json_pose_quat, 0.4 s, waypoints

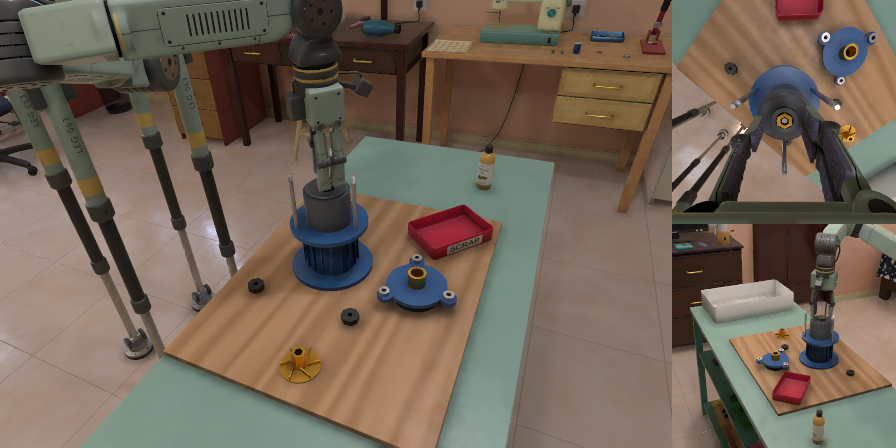R 638 50 212, 0 0 -100, 88 -47 0, 48. Base. Camera 1096 -421 572, -56 59 -58, 76 65 -6
{"arm": {"position": [0.638, 0.050, 0.212], "rotation": [0.000, 0.857, 0.515, 0.000], "gripper": 0.048}, "base": [0.000, 0.000, 0.000]}

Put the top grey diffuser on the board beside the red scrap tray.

{"arm": {"position": [0.638, 0.050, 0.202], "gripper": 0.008}}
